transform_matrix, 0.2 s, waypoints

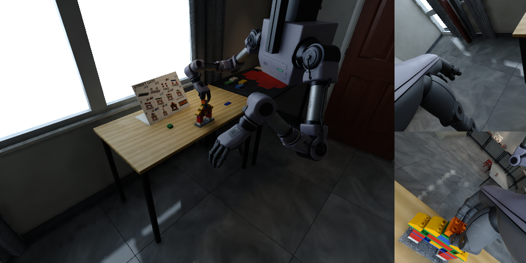R 310 -373 173, 0 1 -100, -54 84 1, 25, tips 16 27 124, 22 67 125, 5 66 125, -12 43 56, -28 40 51. L 460 340 288, 0 0 -100, -100 0 0, 96, tips 15 12 123, 26 -105 124, 5 -106 125, -16 -106 122, -40 -102 103. Base. Camera 725 876 789, -23 -80 -55, -96 29 -1
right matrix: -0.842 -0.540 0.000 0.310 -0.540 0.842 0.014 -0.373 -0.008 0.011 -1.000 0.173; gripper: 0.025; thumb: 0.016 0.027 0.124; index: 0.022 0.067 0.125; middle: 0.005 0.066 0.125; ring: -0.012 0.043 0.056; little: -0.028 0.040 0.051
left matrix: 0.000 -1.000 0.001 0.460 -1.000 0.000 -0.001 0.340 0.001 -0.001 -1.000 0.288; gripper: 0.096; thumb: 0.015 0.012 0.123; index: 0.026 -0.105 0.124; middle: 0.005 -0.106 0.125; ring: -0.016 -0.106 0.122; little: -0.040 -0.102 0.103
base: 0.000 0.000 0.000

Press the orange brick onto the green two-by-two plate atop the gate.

right matrix: -0.842 -0.540 0.000 0.310 -0.540 0.842 0.013 -0.373 -0.007 0.011 -1.000 0.171; gripper: 0.010; thumb: 0.021 0.070 0.102; index: 0.020 0.043 0.116; middle: 0.005 0.044 0.114
left matrix: 0.000 -1.000 0.001 0.460 -1.000 0.000 -0.001 0.340 0.001 -0.001 -1.000 0.289
